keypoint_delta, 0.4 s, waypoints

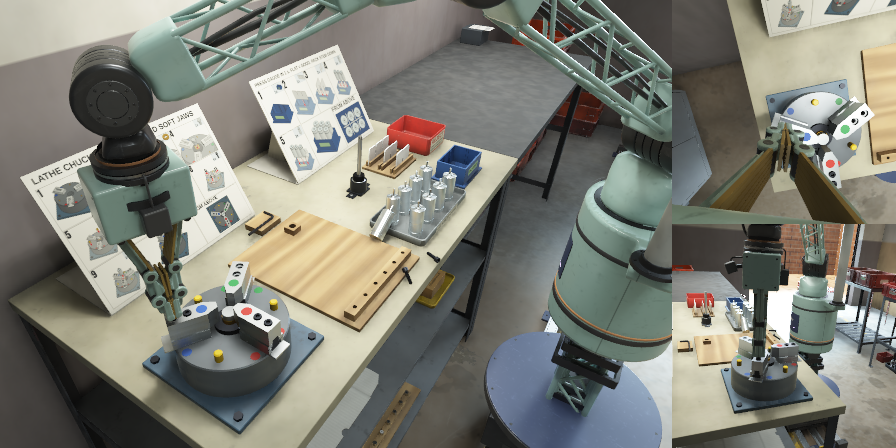R -255 537 536, 0 100 0, 80 0 60, 0. Base. Camera 701, 0 58 81, 100 -1 0

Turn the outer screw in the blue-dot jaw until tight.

R500500500511500493489500507 B500500500
